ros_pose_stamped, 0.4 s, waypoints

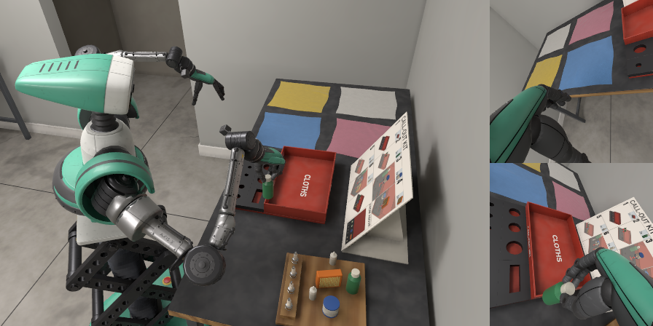R 481 -167 181, -1 0 -100, 94 33 -1, 13, tips 16 32 124, 24 60 125, 6 61 125, -10 43 56, -22 41 51. L 420 357 190, 0 0 -100, -100 1 0, 96, tips 15 12 123, 21 -106 124, 4 -106 125, -13 -107 122, -28 -104 102. Base. Camera 174 -1024 975, 21 75 -63, 95 -31 -5
right_pose: {position: {x: 0.4813, y: -0.1666, z: 0.1814}, orientation: {x: -0.578, y: -0.816, z: 0.002, w: 0.004}}
right_gripper: {position: 0.0131}
right_thumb: {thumb_x: 0.0158, thumb_y: 0.0323, thumb_z: 0.1243}
right_index: {index_x: 0.0238, index_y: 0.0601, index_z: 0.1255}
right_middle: {middle_x: 0.0063, middle_y: 0.0606, middle_z: 0.1247}
right_ring: {ring_x: -0.0101, ring_y: 0.0432, ring_z: 0.0559}
right_little: {little_x: -0.0217, little_y: 0.0415, little_z: 0.0510}
left_pose: {position: {x: 0.4196, y: 0.3568, z: 0.1900}, orientation: {x: 0.704, y: -0.710, z: 0.000, w: 0.003}}
left_gripper: {position: 0.0960}
left_thumb: {thumb_x: 0.0151, thumb_y: 0.0120, thumb_z: 0.1231}
left_index: {index_x: 0.0211, index_y: -0.1057, index_z: 0.1242}
left_middle: {middle_x: 0.0040, middle_y: -0.1062, middle_z: 0.1253}
left_ring: {ring_x: -0.0125, ring_y: -0.1069, ring_z: 0.1215}
left_little: {little_x: -0.0281, little_y: -0.1044, little_z: 0.1022}
base: {forward: 0.0000, left: 0.0000, turn_left: 0.000}

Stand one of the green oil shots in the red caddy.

right_pose: {position: {x: 0.5364, y: -0.0339, z: 0.1706}, orientation: {x: -0.563, y: -0.827, z: 0.006, w: 0.004}}
right_gripper: {position: 0.0001}
right_thumb: {thumb_x: 0.0181, thumb_y: 0.0461, thumb_z: 0.1203}
right_index: {index_x: 0.0225, index_y: 0.0523, index_z: 0.1231}
right_middle: {middle_x: 0.0061, middle_y: 0.0562, middle_z: 0.1227}
right_ring: {ring_x: -0.0101, ring_y: 0.0429, ring_z: 0.0558}
right_little: {little_x: -0.0213, little_y: 0.0414, little_z: 0.0512}
left_pose: {position: {x: 0.4197, y: 0.3567, z: 0.1899}, orientation: {x: 0.704, y: -0.710, z: -0.001, w: 0.003}}
base: {forward: 0.0000, left: -0.0002, turn_left: 0.000}
